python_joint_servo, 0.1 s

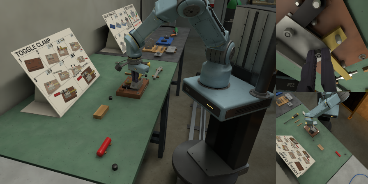R joints -28 49 -62 122 44 58 67, 466 -120 903, -1 -1 -100, 44 -90 0, 9. Torso joints 523. Base. Camera 823 767 1363, -34 -80 -49, -92 39 1
arm.servo_j([-0.488, 0.850, -1.087, 2.126, 0.774, 1.010, 1.165])
arm.gripper.move(0.009)
torso.move(0.523)
base.move(0.000, 0.000, 0.000)

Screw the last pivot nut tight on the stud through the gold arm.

arm.servo_j([-0.546, 0.941, -1.202, 2.133, 0.822, 1.142, 1.547])
arm.gripper.move(0.000)
